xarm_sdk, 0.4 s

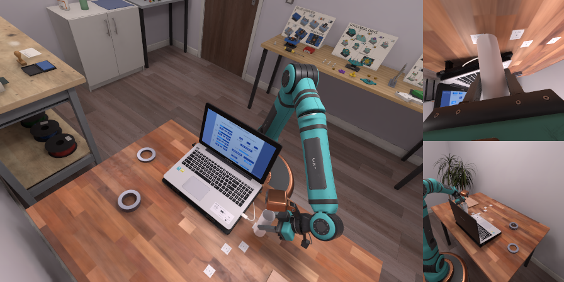R 575 124 109, -3 -74 -67, 100 -5 1, 46. Base. Camera 1045 27 916, -66 -23 -71, -42 90 11
arm.set_servo_cartesian([574.8, 124.3, 109.3, 179.4, 47.8, 87.0])
arm.set_gripper_position(359)
base.move(0.0, 0.0, 0.0)

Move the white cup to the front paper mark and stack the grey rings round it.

arm.set_servo_cartesian([553.0, 121.5, 87.6, 179.8, 47.7, 87.2])
arm.set_gripper_position(312)
base.move(0.1, 0.0, 0.0)
